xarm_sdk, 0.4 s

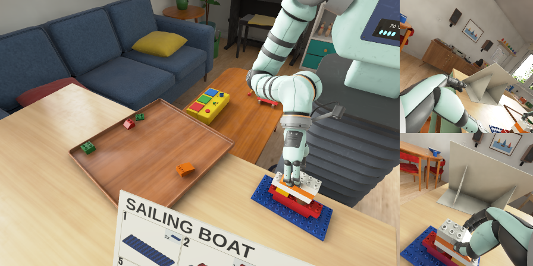R 383 -94 119, 4 40 -92, 100 -8 1, 26, tips 12 21 104, 17 59 105, 3 59 105. L 361 279 153, 10 -98 -16, -99 -11 5, 81, tips 13 10 103, 18 -89 104, 3 -89 105. Base. Camera 754 -138 549, -61 -38 -70, -53 85 0
right.set_servo_cartesian([383.0, -94.1, 119.1, 179.6, -23.5, 85.8])
right.set_gripper_position(269)
right.move_thumb(12.4, 20.7, 104.2)
right.move_index(16.7, 58.6, 104.9)
right.move_middle(3.1, 59.1, 104.8)
left.set_servo_cartesian([361.0, 278.9, 152.6, 163.6, -80.7, -67.4])
left.set_gripper_position(850)
left.move_thumb(12.7, 10.3, 103.3)
left.move_index(17.8, -89.0, 104.3)
left.move_middle(3.4, -89.5, 105.3)
base.move(0.0, 0.0, 0.0)

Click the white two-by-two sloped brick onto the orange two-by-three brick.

right.set_servo_cartesian([382.6, -93.3, 110.5, 178.7, -22.5, 86.2])
right.set_gripper_position(111)
right.move_thumb(12.7, 41.8, 97.1)
right.move_index(16.8, 44.7, 100.9)
right.move_middle(4.2, 52.1, 102.7)
left.set_servo_cartesian([361.1, 278.9, 152.6, 163.9, -80.6, -67.7])
base.move(0.0, -0.1, 0.0)
